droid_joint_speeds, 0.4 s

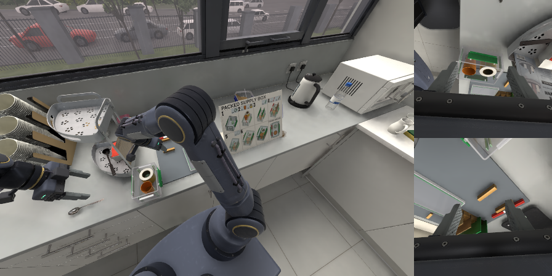R joints -44 43 -24 90 -28 56 93, 518 -87 146, 22 -29 -93, 80 60 0, 71. L joints -4 23 -11 91 9 70 -106, 465 203 195, -5 -42 -91, 99 -12 0, 80. Torso joints 585. Base. Head -35 49. Camera 37 -44 696, 54 -38 -75, -58 -81 0

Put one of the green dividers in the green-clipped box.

[0.40, 0.13, -0.23, -0.52, 0.27, 0.40, 0.22, 0.36, 0.00, 0.00, 0.00, 0.00, 0.00, 0.00, 0.00, 0.27, 0.000, 0.000, 0.000, 0.000, 0.00, 0.00]
